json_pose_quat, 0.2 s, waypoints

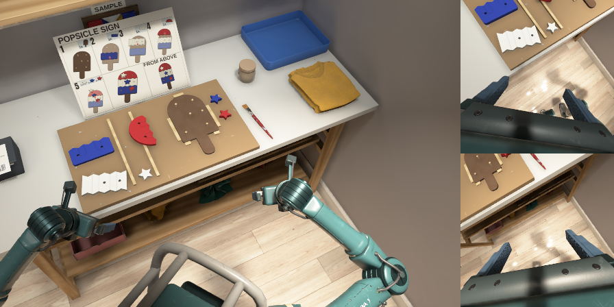R 478 -256 161, 50 5 -87, 9 -100 0, 110. L 429 254 145, 46 -20 -87, -40 -91 0, 110. Base. Camera -68 -49 1158, 57 -7 -82, -7 -100 4
{"right": {"position": [0.478, -0.256, 0.161], "rotation": [0.014, -0.965, -0.045, -0.258], "gripper": 0.110}, "left": {"position": [0.429, 0.254, 0.145], "rotation": [0.054, 0.945, -0.200, 0.253], "gripper": 0.110}, "base": [0.000, 0.000, 0.000]}

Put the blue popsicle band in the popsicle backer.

{"right": {"position": [0.478, -0.256, 0.160]}, "left": {"position": [0.429, 0.253, 0.145]}, "base": [0.007, -0.009, 0.010]}
